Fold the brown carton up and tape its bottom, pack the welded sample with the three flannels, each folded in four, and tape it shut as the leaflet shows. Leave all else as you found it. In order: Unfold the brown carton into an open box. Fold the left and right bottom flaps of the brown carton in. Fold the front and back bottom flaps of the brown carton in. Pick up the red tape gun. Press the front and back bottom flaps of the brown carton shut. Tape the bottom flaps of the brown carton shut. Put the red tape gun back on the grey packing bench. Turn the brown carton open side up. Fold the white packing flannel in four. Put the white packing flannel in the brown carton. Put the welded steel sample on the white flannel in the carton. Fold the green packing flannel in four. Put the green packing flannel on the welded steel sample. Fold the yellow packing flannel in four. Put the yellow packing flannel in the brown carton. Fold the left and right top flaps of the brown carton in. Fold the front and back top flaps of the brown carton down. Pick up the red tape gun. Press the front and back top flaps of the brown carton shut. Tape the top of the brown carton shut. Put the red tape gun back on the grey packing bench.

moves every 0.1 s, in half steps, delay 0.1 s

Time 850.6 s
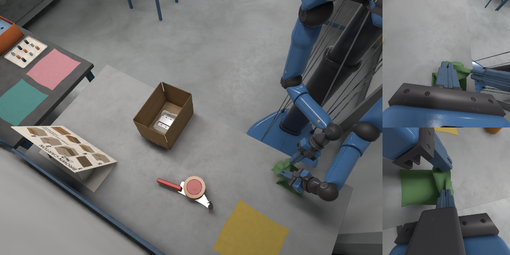C565 R605790334445578468421465550002e609753428 L593791321454572551566489575003e670742353

R522516488502498504500 L521514485509502512500
R522518488502498504500 L522516488507502511500
R522518488502498504500 L522518488506500509500
R521520489502498504500 L523520486507500507500
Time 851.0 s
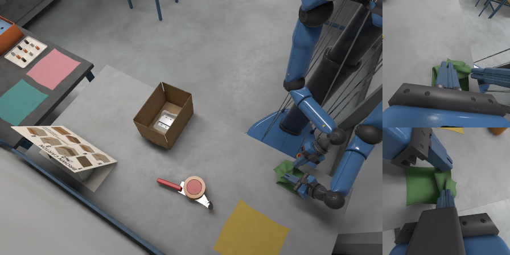C565 R610794331443576469421461548002e612752424 L598794318449565557568490573003e672742350

R522520488502498504500 L520520487505502508500
R521520489502500504500 L520520487503502507500
R519520488502500504500 L520520487504502505500
R518520490 L517520487
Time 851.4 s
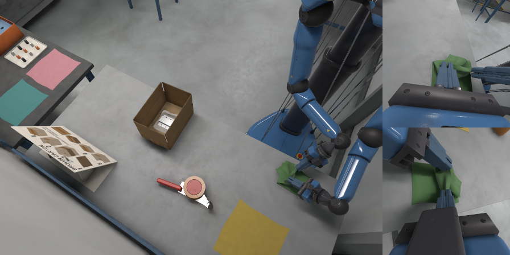C565 R614799329441575470422458547002e615751419 L602798316446560559569491572003e673740346

R515516491502500501500 L515516491501500503500
R510512495502500501500 L513512494502500504500
R508508498 L508508495
L504504498
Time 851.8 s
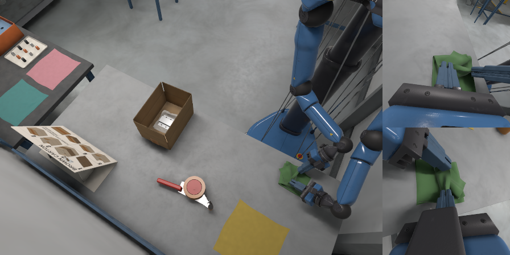C565 R618803327440575471423456546002e617749415 L606802313445557561569491571003e674738342

R501500498
L500500500
hold
hold
R499500502
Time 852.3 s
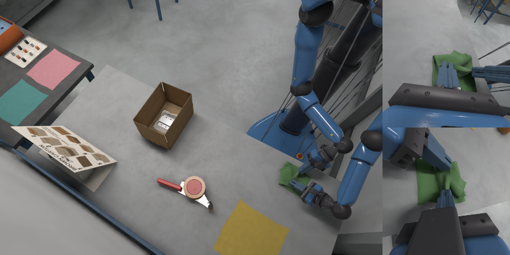C565 R618803327440575471423457546002e618749415 L606803313445557561569491571003e674738342

R496500502 L496500502 B500502500
R492498505 L492500505 B500504500
R490498508 L489498507 B500506500
R486500510 L486498510 B500509500
R482500510 L484500511 B500511500
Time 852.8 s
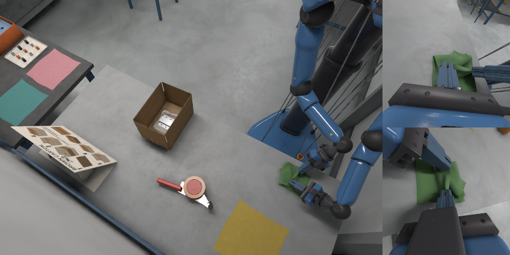C565 R618803327440575471423457546002e618750416 L605803313445557561569491571003e674738341

R481500512501500503500 L481500512 B500512500
R477500514 L477498514 B501514500
R474498515 L474500515 B501515499
R474498515 L475500513 B500514499
